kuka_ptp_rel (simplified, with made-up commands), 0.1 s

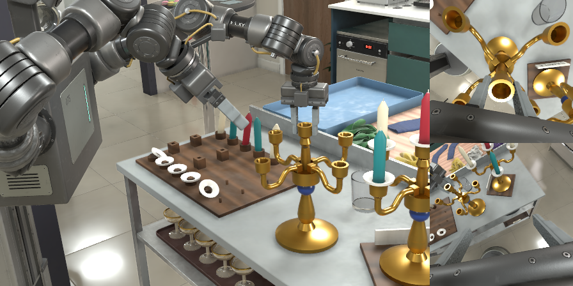R joints 146 55 -104 121 -69 18 144, 498 -277 525, 55 30 -78, 39 -92 -8, 110. L joints 115 -8 -143 47 -62 56 37, 675 117 320, 0 1 -100, 94 -33 0, 39. Torso joints 921. Camera 542 -1300 889, -6 92 -39, 100 4 -7

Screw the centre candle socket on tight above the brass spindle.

R: PTP_REL {A1 -0.11, A2 0.01, A3 -0.05, A4 -0.02, A5 0.06, A6 -0.10, A7 -0.05}
L: PTP_REL {A1 0.00, A2 -0.01, A3 -0.52, A4 0.10, A5 0.88, A6 0.43, A7 -11.49}
L: GRIP(33.1)
